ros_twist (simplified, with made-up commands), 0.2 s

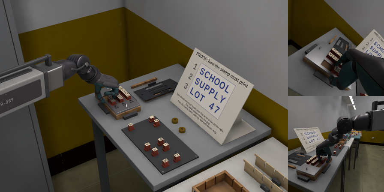R 627 269 48, -1 0 -100, 99 12 -1, 15, tips 15 24 122, 16 72 123, 6 36 83, -8 31 74, -18 31 66. Base. Camera 237 -1026 963, 32 76 -56, 91 -41 -4

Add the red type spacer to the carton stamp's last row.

twist: {linear: {x: 0.000, y: 0.000, z: 0.000}, angular: {x: 0.00, y: 0.00, z: 0.00}}
gripper: {position: 0.014}
thumb: {thumb_x: 0.001, thumb_y: -0.002, thumb_z: -0.001}
index: {index_x: -0.005, index_y: 0.006, index_z: 0.000}
middle: {middle_x: 0.000, middle_y: 0.006, middle_z: 0.012}
ring: {ring_x: 0.000, ring_y: 0.004, ring_z: 0.015}
little: {little_x: 0.000, little_y: 0.000, little_z: 0.007}
cmd_vel: {linear: {x: 0.000, y: 0.000}, angular: {z: 0.00}}
